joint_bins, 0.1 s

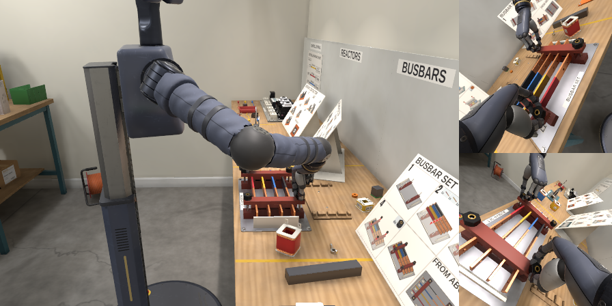R joints 57 59 -78 95 103 -52 -59, 476 -230 938, -1 -1 -100, 16 99 -1, 16, tips 11 29 124, 21 57 124, 9 64 125, -10 41 57, -22 41 52. L joints 41 38 -79 128 23 -68 44, 367 28 938, 0 1 -100, -73 69 1, 16, tips 15 -32 124, 25 -65 125, 4 -61 124, -10 -41 57, -22 -42 52. Torso joints 819. Base. Camera 22 -1133 1464, 22 91 -36, 97 -24 -1

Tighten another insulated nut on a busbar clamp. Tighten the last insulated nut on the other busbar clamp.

127 133 124 139 100 142 174 2 129 128 127 128 129 128 128 128 128 128 128 128 128 129 127 143 131 119 119 163 148 84 5 128 129 128 127 129 127 128 128 128 128 127 127 128 128 128 128 128 128 128
